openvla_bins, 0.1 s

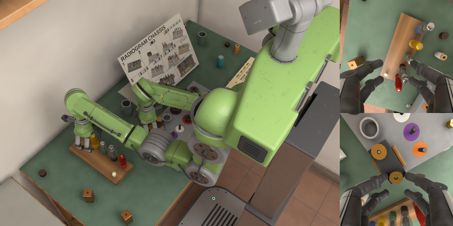R -95 64 1456, -1 59 81, 38 75 -55, 31, tips 19 -23 147, 18 24 147, -18 23 146, -18 -23 147. L -309 109 1347, 0 58 81, 31 -77 56, 50, tips 18 33 147, 18 -33 147, -18 -33 147, -18 33 147. Base. Camera 1341, 1 -59 -81

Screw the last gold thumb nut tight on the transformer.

130 130 127 128 104 95 62 128 128 128 128 128 128 128 128 128 128 128 128 128 128 128 128 128 128 102 128 128 128 128 128 128 128 128 128 128 128 128 128 128 128
